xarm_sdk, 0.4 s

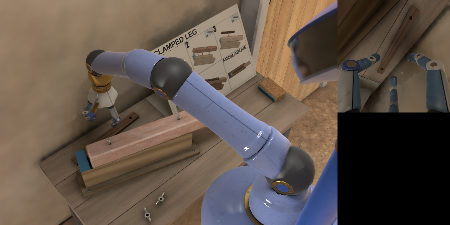R 665 93 124, 9 1 -100, 100 0 9, 70, tips 0 -43 147, 37 21 147, -37 21 147. Base. Camera -108 540 1153, 47 -45 -76, -70 -71 -1
arm.set_servo_cartesian([664.9, 92.8, 124.0, 175.1, -0.6, 90.3])
arm.set_gripper_position(416)
arm.move_thumb(0.0, -42.9, 146.9)
arm.move_index(36.9, 21.2, 146.9)
arm.move_middle(-37.0, 21.4, 146.9)
base.move(0.0, 0.0, 0.0)

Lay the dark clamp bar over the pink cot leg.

arm.set_servo_cartesian([677.3, 99.3, 55.0, 180.3, -0.3, 91.7])
arm.set_gripper_position(423)
arm.move_thumb(0.0, -43.3, 146.9)
arm.move_index(37.6, 21.4, 147.0)
arm.move_middle(-37.7, 21.7, 147.0)
